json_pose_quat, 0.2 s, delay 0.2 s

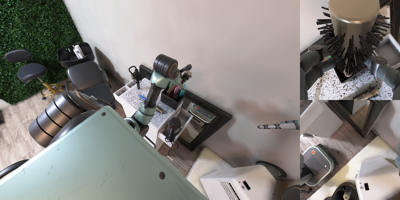R 655 -253 223, 13 37 -92, 75 -64 -15, 126, tips 0 -75 146, 12 74 147, -12 74 147. L 554 221 281, 65 -6 -75, -49 -80 -36, 35, tips 0 26 145, 12 -25 146, -12 -27 146. Camera 110 49 699, 44 40 -80, 67 -74 0
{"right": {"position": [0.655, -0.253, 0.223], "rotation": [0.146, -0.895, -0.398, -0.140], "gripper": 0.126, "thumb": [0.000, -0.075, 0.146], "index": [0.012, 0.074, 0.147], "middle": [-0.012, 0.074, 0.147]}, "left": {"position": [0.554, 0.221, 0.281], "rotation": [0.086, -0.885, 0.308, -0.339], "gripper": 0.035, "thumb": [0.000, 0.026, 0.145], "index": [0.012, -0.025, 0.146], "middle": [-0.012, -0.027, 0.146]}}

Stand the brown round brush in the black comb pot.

{"right": {"position": [0.654, -0.253, 0.223], "rotation": [0.145, -0.895, -0.399, -0.140]}, "left": {"position": [0.569, 0.182, 0.284], "rotation": [-0.019, -0.879, 0.287, -0.380], "gripper": 0.020, "thumb": [0.000, 0.001, 0.135], "index": [0.012, -0.005, 0.139], "middle": [-0.012, -0.006, 0.139]}}
